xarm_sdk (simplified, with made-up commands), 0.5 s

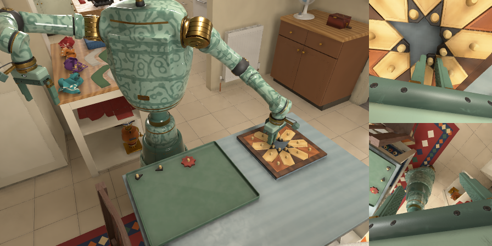R 424 -249 1201, 1 0 -100, 0 -100 0, 110. L 69 607 837, 0 0 -100, 82 -57 0, 19. Base. Camera 998 463 1670, -74 -23 -63, -26 96 -5
right.set_servo_cartesian([423.7, -248.8, 1200.6, 179.8, -0.4, 0.1])
right.set_gripper_position(850)
left.set_servo_cartesian([69.0, 607.1, 837.3, -179.7, 0.1, 55.2])
left.set_gripper_position(146)
base.move(0.0, 0.0, 0.0)

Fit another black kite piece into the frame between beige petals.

right.set_servo_cartesian([423.7, -248.8, 1200.6, 179.8, -0.4, 0.0])
left.set_servo_cartesian([121.0, 557.1, 866.3, -179.9, 0.0, 57.5])
left.set_gripper_position(201)
base.move(-0.1, 0.0, 0.0)
